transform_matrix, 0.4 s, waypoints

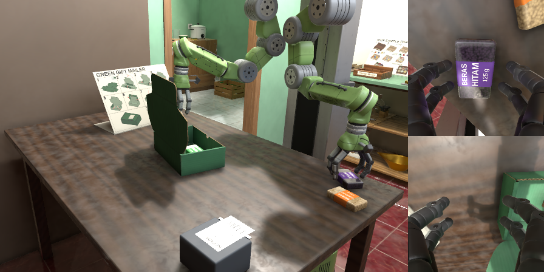R 453 -234 139, 9 0 -100, -1 100 0, 76, tips 18 -46 146, 18 46 147, -18 46 147, -18 -46 146. L 96 386 34, 0 0 -100, 94 -35 0, 78, tips 18 52 147, 18 -42 144, -18 -42 144, -18 44 145. Base. Camera 1003 1071 544, -43 -83 -35, -89 45 2
right matrix: -0.996 -0.012 0.087 0.453 -0.012 1.000 0.001 -0.234 -0.087 0.000 -0.996 0.139; gripper: 0.076; thumb: 0.018 -0.046 0.146; index: 0.018 0.046 0.147; middle: -0.018 0.046 0.147; ring: -0.018 -0.046 0.146
left matrix: 0.349 0.937 0.001 0.096 0.937 -0.349 -0.003 0.386 -0.002 0.002 -1.000 0.034; gripper: 0.078; thumb: 0.018 0.052 0.147; index: 0.018 -0.042 0.144; middle: -0.018 -0.042 0.144; ring: -0.018 0.044 0.145
base: 0.000 0.000 0.000

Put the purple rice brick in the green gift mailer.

right matrix: -0.995 -0.011 0.095 0.453 -0.011 1.000 -0.001 -0.234 -0.095 -0.002 -0.995 0.139; gripper: 0.077; index: 0.018 0.047 0.146; middle: -0.018 0.047 0.147
left matrix: 0.349 0.937 0.001 0.096 0.937 -0.349 0.002 0.386 0.003 0.000 -1.000 0.015; gripper: 0.059; thumb: 0.018 0.037 0.137; index: 0.018 -0.039 0.139; middle: -0.018 -0.034 0.133; ring: -0.018 0.035 0.135
